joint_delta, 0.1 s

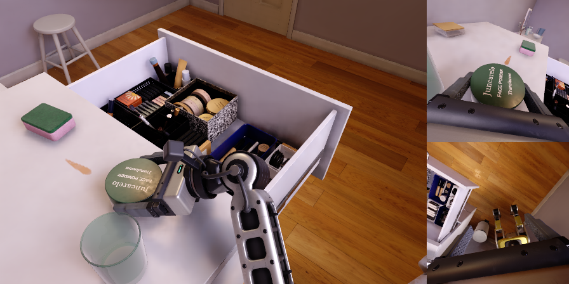R joints 141 -9 -105 38 -39 115 -128, 401 39 495, 0 0 -100, 0 -100 0, 110. L joints 133 123 -108 117 20 -80 -125, 262 710 283, 29 87 -39, 95 -32 0, 99. Torso joints 325. Camera -88 603 729, 70 -7 -71, -10 -100 0

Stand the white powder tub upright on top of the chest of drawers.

R499498500496500501499500 L498504497503506496503499
